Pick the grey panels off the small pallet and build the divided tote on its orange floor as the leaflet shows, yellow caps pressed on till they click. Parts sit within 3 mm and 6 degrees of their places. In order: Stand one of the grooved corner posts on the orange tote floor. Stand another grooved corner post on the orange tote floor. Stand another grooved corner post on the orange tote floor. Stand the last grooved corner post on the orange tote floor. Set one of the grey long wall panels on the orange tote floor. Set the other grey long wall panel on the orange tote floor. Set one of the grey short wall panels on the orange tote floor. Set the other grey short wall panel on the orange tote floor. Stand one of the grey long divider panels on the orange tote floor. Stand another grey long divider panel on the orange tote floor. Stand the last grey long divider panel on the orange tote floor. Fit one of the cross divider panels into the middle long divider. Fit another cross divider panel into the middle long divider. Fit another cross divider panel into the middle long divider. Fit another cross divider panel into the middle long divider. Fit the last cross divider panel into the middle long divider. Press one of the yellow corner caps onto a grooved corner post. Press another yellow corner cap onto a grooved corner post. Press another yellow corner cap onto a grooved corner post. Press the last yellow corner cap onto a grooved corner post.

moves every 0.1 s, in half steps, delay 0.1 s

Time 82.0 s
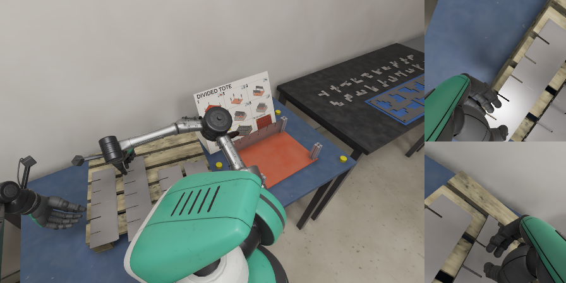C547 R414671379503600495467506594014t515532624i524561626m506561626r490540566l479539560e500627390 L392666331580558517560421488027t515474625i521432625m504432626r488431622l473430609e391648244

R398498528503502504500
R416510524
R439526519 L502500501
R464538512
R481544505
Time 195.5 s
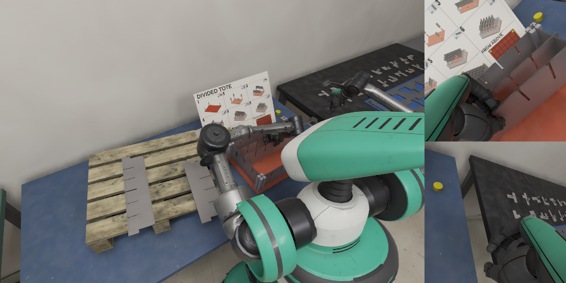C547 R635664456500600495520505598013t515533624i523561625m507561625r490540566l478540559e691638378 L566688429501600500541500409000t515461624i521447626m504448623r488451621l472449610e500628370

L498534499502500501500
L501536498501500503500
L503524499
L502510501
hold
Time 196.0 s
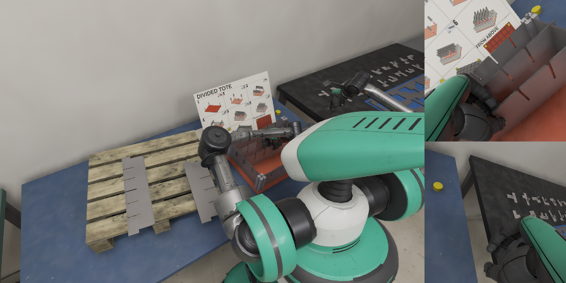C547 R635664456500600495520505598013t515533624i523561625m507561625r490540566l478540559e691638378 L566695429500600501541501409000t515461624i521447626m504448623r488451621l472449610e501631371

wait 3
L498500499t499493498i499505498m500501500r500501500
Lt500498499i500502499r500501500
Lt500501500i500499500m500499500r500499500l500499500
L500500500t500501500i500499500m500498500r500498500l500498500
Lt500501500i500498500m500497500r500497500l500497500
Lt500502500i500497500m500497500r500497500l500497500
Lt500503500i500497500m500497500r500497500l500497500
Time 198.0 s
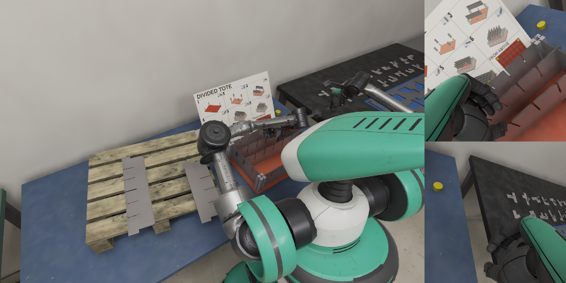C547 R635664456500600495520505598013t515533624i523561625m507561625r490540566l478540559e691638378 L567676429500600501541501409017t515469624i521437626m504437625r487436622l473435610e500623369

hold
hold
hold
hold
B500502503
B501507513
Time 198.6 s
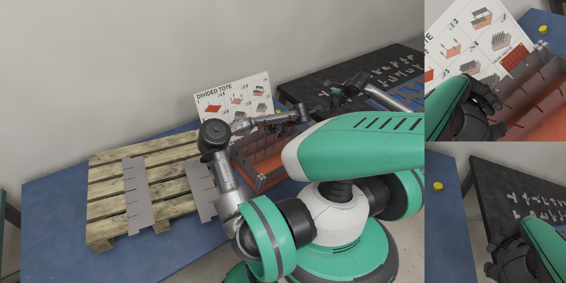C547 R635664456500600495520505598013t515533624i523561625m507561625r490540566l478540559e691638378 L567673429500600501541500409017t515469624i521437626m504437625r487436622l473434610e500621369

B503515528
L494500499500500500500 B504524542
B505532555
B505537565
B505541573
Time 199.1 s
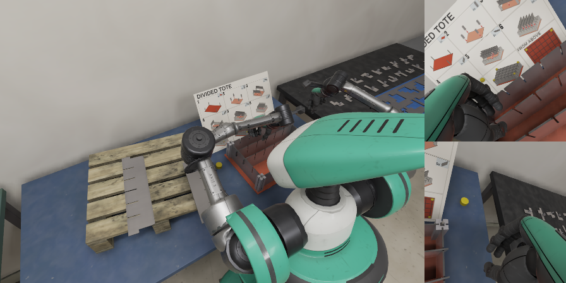C547 R608665459500600495509505599013t515533624i523561625m507561625r490540566l478540559e673638387 L544674425499600500551501414017t515469624i521437626m504437625r487436622l473434610e485621357

B505543576
B505543577
L499498497 B505541574
B505538568
B505533559
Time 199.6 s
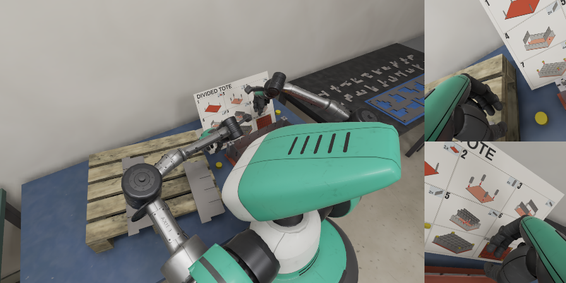C547 R546664454502600495482505598013t515533624i523561625m507561625r490540566l478540559e627638402 L492673404500600500572500430017t515469624i521437626m504437625r487436622l473434610e454621323

B504527547
B503519533
B502510518
hold
hold
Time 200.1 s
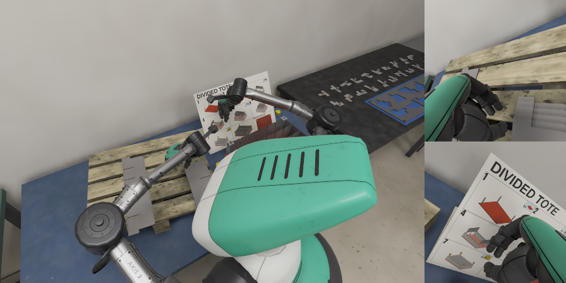C547 R511664443503600496468505594013t515533624i523561625m507561625r490540566l478540559e600637405 L466673385500600501581500442017t515469624i521437626m504437625r487436622l473434610e440621301

hold
hold
hold
hold
hold
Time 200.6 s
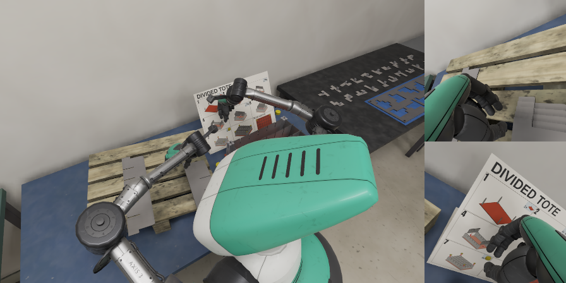C547 R512664443502600495467505594013t515533624i523561625m507561625r490540566l478540559e600638405 L467673386500600500582501442017t515469624i521437626m504437625r487436622l473434610e440621301

hold
hold
hold
R460502482 L481498476499494486500t500503500i500497500m500497500r500497500l500497500
R421504465 L463498455497488473500t500505500i500495500m500495500r500495500l500495500
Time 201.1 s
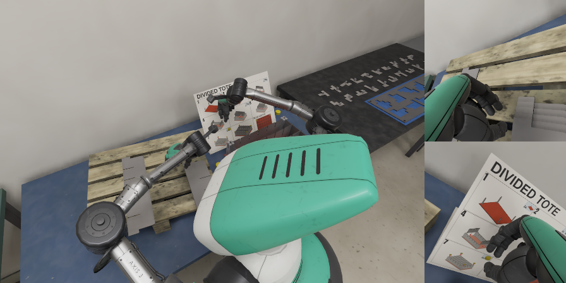C547 R512664443502600495468505594013t515533624i523561625m507561625r490540566l478540559e600638405 L467673386500600500581501442017t515469624i521437626m504437625r487436622l473434610e440621301

R398504453 L451498441496484466500i500496500m500496500r500496500
R396504452 L452500439494484465500
R400504454 L455498441494484465500e458520427
R402504457 L457498442494486465500e464520425
R402504457 L457498442496486466500e468524425
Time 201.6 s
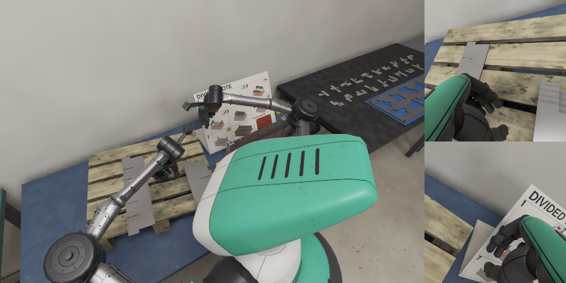C547 R489666433503600495467505594013t515533624i523561625m507561625r490540566l478540559e580633412 L458673372527596499585476453027t515474624i521432626m504432625r487432622l473430610e428627285

R402506455e404480504 L455502441496486466500e473528425
R402506455 L455500441494484465500e479526427
R402502455 L455500441494484465500
R403504456 L457500442494484465500
R403506456 L457502442496486466500
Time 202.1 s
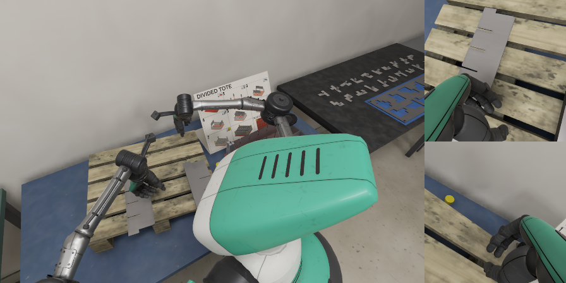C547 R463667422503600495468506594013t515533624i523561625m507561625r490540566l478540559e555628413 L448673357556583502578448466027t515474624i521432626m504432625r487432622l473430610e422634265

R401504456 L457500442496486466500
R401504456 L456502439496486466500
R402504455 L456502439494486465500
R403504456 L458502440494486465500e505512446
R405506457 L460502441496486466500
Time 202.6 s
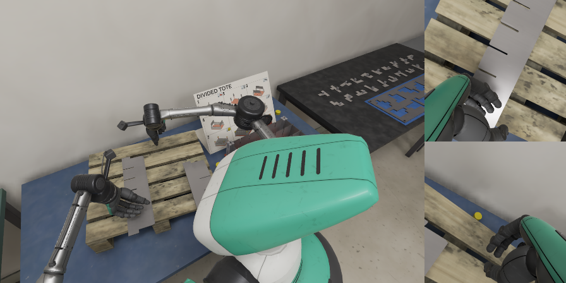C547 R437668411503600495468506594013t515533624i523561625m507561625r490540566l478540559e529627405 L437673342578562509562425477027t515474624i521432626m504432625r487432622l473430610e421640248

R412510461 L460502441496484466500
R431518468 L458502440494484465500
R450530479 L458502440494486465500
R472542489 L460502439496486466500
R485546494 L465502444497486469500
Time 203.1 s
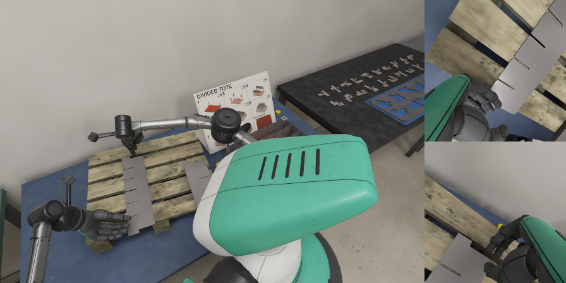C547 R417673402503600495467506594013t515533624i523561625m507561625r490540566l478540559e510629390 L427672327591536519539409487027t515474624i521432626m504432625r487432622l473430610e423644236

R497530498 L476500464497492480500
R500510500
R501500503502500501500
hold
R501502503 L501502498499498497500
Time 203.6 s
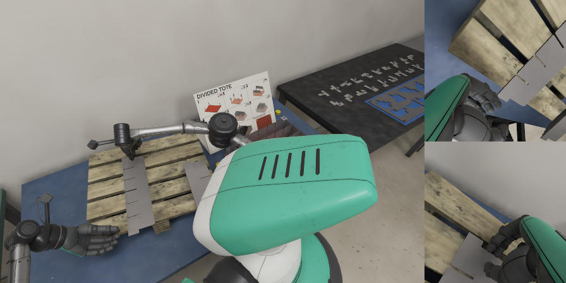C547 R415679401502600495467505594013t515533624i523561625m507561625r490540566l478540559e508632389 L422672319594522525525404490027t515474624i521432626m504432625r487432622l473430610e425645231

R497520514 L498510483498494487500
R492538527 L497520469496490477500
R493534521 L498528467497488473500
R497516505 L501532473497490476500
R504504489 L504538484497492480500
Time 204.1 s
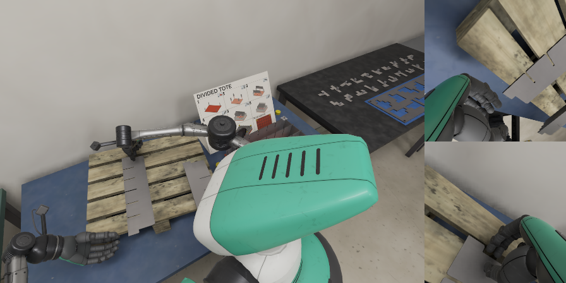C547 R414685405503600496467505594013t515533624i523561625m507561625r490540566l478540559e507635389 L422675314595511530513401494027t515474624i521432626m504432625r487432622l473430610e426647227

R509504475 L506546497499494486500
R515504460500498500500t500498501 L508558511499496490500e499512506
R518504446500496500500 L510560519
R522504439 L507538516
R521504436498496499500t499496501 L504514505
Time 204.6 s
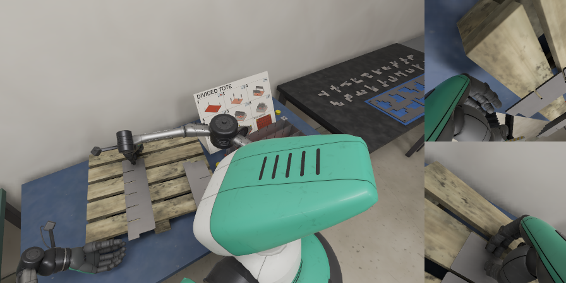C547 R416685398502600496466504594011t515535624i523561625m507562625r490540566l478540559e509635391 L424688315594500535501400495027t515474624i521432626m504432625r487432622l473430610e427651228

R522504435t499495502
R522504435498496499500 L500500500
R522506435t499494502
R521506436499496497500
R521506436499496497500t500494501m499499500
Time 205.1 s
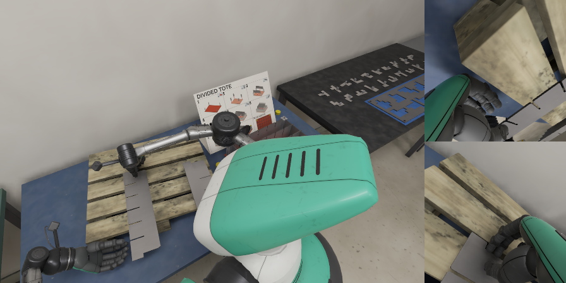C547 R422685382501600495464505593012t515535624i523561625m507562625r490540566l478540559e511634392 L424690315594500535502400495027t515474624i521432626m504432625r487432622l473430610e427652228

R522506435499496497500
R524506436498496499500t500494501m500499500
R524506436500496500500t500494501
R523506437501496498500
R521506438499496497500
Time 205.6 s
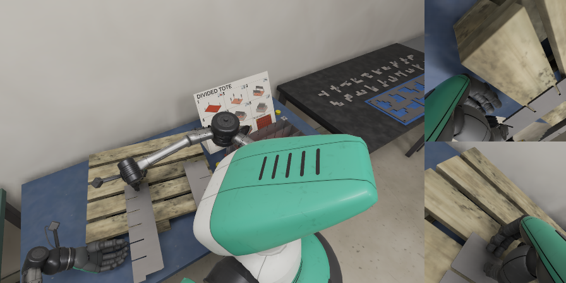C547 R427685367501600495461505592014t515533625i523561625m506562626r490540566l478540559e510633391 L424690315594500535502400495027t515474624i521432626m504432625r487432622l473430610e427652228

R513506459
hold
hold
Rm500499499
Rt500496500
hold
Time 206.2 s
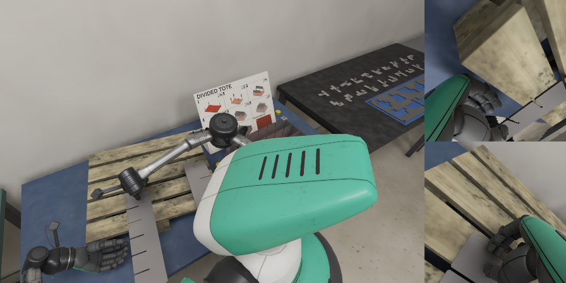C547 R430685359502600494460506591015t515531624i523561625m506562625r490540566l478540559e508633389 L424690315594500535502400495027t515474624i521432626m504432625r487432622l473430610e427652228

hold
Rt500499500
Rt500505499i500498499m500498499r500500499 L498500499
Rt501510498i500496499m500496499r500500497l501500498
Rt501512497i499495499m500495498 L500500500
Rr500500497l501500497
Rt500502499r500500497 L511500504500498500500t500499500i500501500r500504500l500504500
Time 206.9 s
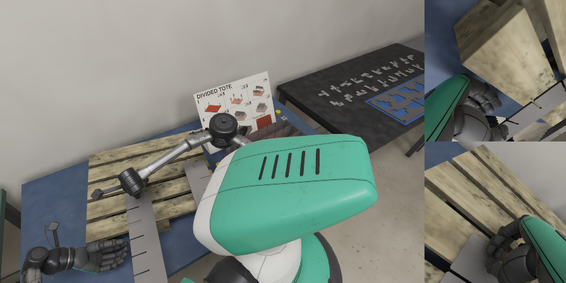C547 R429685359502600495460506591002t516541622i523557624m506559624r490540563l479540557e508633389 L424690315594500535502400495027t515474624i521432626m504432625r487432622l473430610e427652228

Rt499491503i501505502m500504502r500500502l500500502 L532500513t500494499i500503499m500502499
Ri502506502r500501503l500499504 L546498521500496500500t500498500i500503500m500503500r500502500l500502500
Ri502507502r500501503l500499502 L532498516t500499500i500501500m500501500r500501500l500501500
Rt499494501i501505501m500501500r500500502l500500501 Lt500502500
Ri501505501m500499500 Lt500499500i500501500m500501500
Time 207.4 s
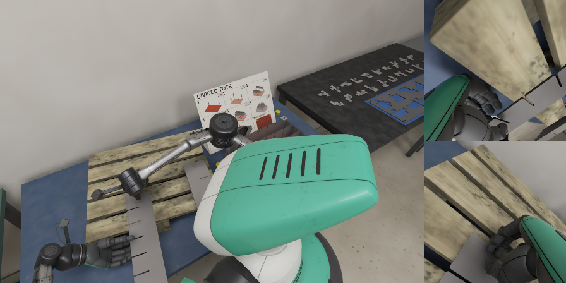C547 R430685359502600495459506591010t516536624i524561626m506562626r490541565l479539559e508633389 L431690319593500537502400496022t515471624i521435625m504434625r487435622l473433610e427652226

R498500499t499494502m500499500 Lt500495499i500503500
R500500500t499494502 L500500500t501490498i500505499m500503499
Rt499495501 Lt501490497i500506498m500503499
Ri500500499 Lt501493498m500503499
Ri499497499 Lr500506500l500506500
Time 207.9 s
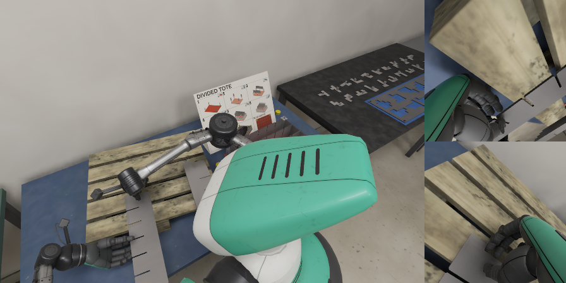C547 R430685359502600494459506591016t515531625i525565626m506561626r490540566l478539560e508633389 L431690319593500537502400495009t516463622i521441624m504437624r487436622l473433610e427652226

L500500500t499508502i500495502m500499501r500501500l500501500
L510500506t499509503r500499500l500499499
Rt499499501i500499500 L525500512i500497501m500499501r500501500l500502499
L525498512500498500500t500497500i500504500m500504500r500505500l499505500
Rt500499500 Lt500493500i500505500m500505500
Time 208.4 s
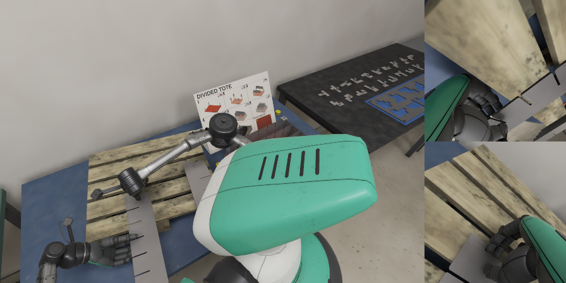C547 R430685359503600494459506591015t515531625i524561625m506561626r490540566l478539560e508633389 L434690320593500537502400496019t515471625i521437625m504437625r487438622l473437609e427652226

Rt500499500 Lt500493500i500505500m500505500r500505500l500505500
Rt500500499 Lt500495500i500505500m500505500r500505500l500506500
Lt500494500i500505500m500505500r500505500l500505500
Lt500494500i500505500m500505500r500505500l500504500
Lt500498499i500504500m500503500l500503500
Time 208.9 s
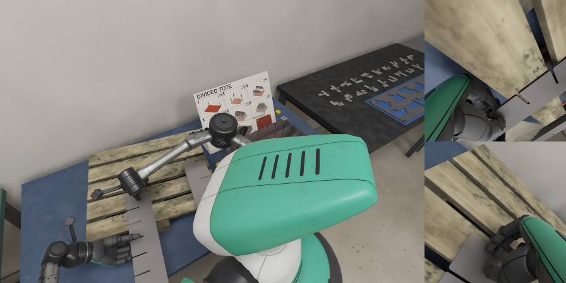C547 R430685359503600494459506591015t515531624i524561625m506561626r490540566l478539560e508633389 L434690321593500538502400495002t515462625i521446626m504445625r487447622l472445609e427652226

Rt500501501 Lt500494498i500502499m500500499r500503500l500503500
Lt501490496i499504498m500500499r500502499
Lt501487495i499505497m500501498r500503499
Rt500501500
Lt501487496i500506498m501502500r501503499l500501500
Rt500501499
Rt500502499 Lm500502500
Rt500501499m500501500
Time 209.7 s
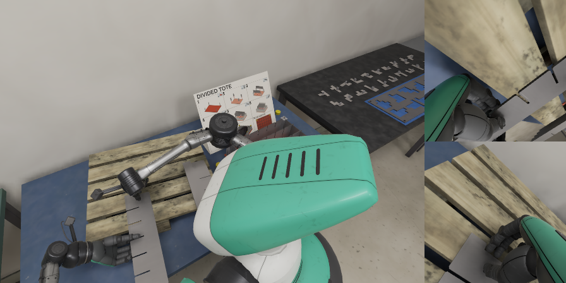C547 R430685359503600494459506591014t515532625i524561625m506561626r490540566l478539560e508633389 L434690321593500538502400495000t515461625i521447625m504447625r487449622l472449609e428652226

R498470503t500498500i500503500m500503500 Li499505498
R497428510t500501500i500499500m500500499
R502404517t500501500i500499500m500499500 L498480499
R517414523e523444508 L494456499
R541444537500502500500e542452528 L494440503498502503500
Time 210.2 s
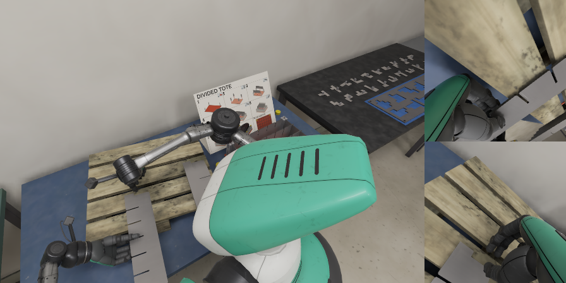C547 R430671361503600495460506591014t515532624i524561625m506562625r490540566l479539560e509627389 L434687320593500538502400495000t515460625i521446625m504447625r487449622l472449609e428652226

R568474551 L495440513498506508500
R587500562500502500500 L500448532497510514500t500489496i500508497
R594508566500502500500 L505456553495516522500
R596510567 L512466566493520528500
R594510566498502499500 L516470570494520531500
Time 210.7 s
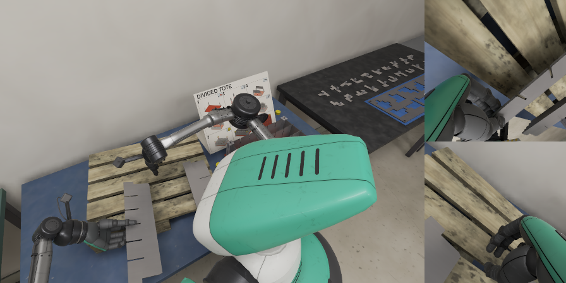C547 R449667375502600495461505592014t515533624i524561625m506561625r490540566l479539560e526622402 L434675328595513529514401498000t515460625i521446626m504447625r488450622l472450609e424648233

R595510564 L517472569494520531500
R595510564501502498500 L517472569496520532500e488466587
R597510565501504498500 L518472567498522533500e495462584
R597510565 L519474565498522533500e501462581
R595510564499502497500 L522476563499520534500
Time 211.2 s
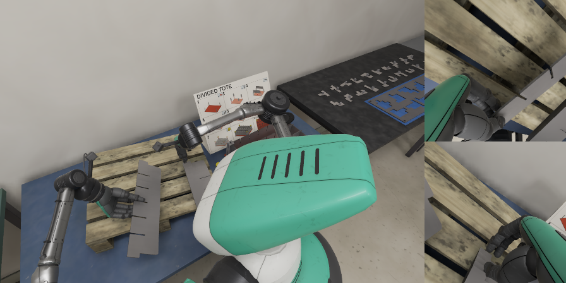C547 R473670392501600495463505593014t515533624i524561625m506561625r490540566l479539560e554626413 L437669345591541510541409496000t515460625i521446625m504447625r488450622l472450609e421641255

R594508566499502497500 L523476561499520534500m500503498
R592508565 L524476559502520533500
R595510564500502500500 L525478555503520531500
R596510562500504500500 L526482553505520532500
R595510564 L527482549507522533500
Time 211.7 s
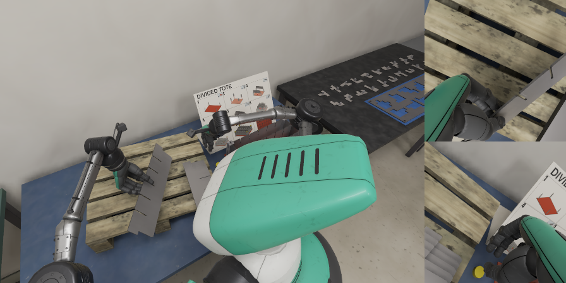C547 R498672409501600494465506593014t515533624i524561625m506561625r490540566l479539560e585634411 L442664360575566494564425486000t515460625i521446625m503447624r488450622l472450609e424632275

R593510563501502498500 L529484546508522532500
R595508564501502498500 L530486544508520532500
R595508564 L531488542509520533500e525466534
R593510563500504500500 L533488539512520532500
R567508544e548518454 L532488536512520532500
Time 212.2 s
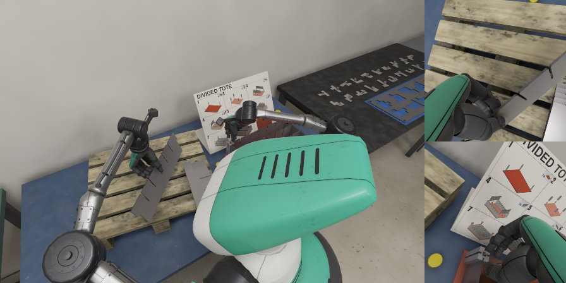C547 R522675425502600495466506594014t515533624i524561625m506561625r490540566l479539560e611642396 L449662372551585487579448468000t515460625i521446625m503447624r488450622l472450609e430624287

R532502520e518514480 L533492532513520530500
L534494530513522530500
L533496527514522528500
L536496527516520529500
L537496525518520529500
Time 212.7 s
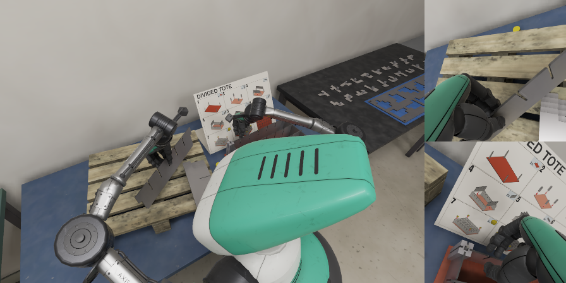C547 R528676430502600495468506594014t515533624i524561625m506561625r490540566l479539560e618645390 L456661380524597490582475448000t515460625i521446625m503447624r488450622l472450609e435619293

L538498523518522529500
L533498523518522526500
R498500499 L525500516513514518500
L512498507507506508500
hold
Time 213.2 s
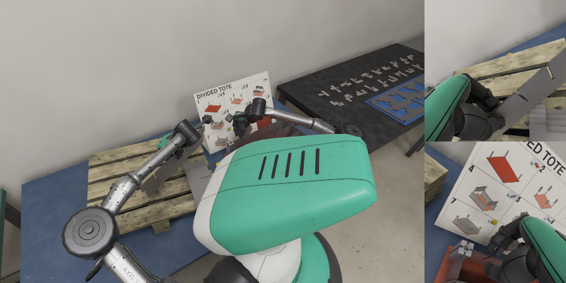C547 R528676429502600495468506594014t515533624i524561625m506561625r490540566l479539560e617645390 L463661386501600501575500434000t515460625i521446625m503448624r488450622l472450609e438616296

hold
hold
hold
B499498498
B495493493
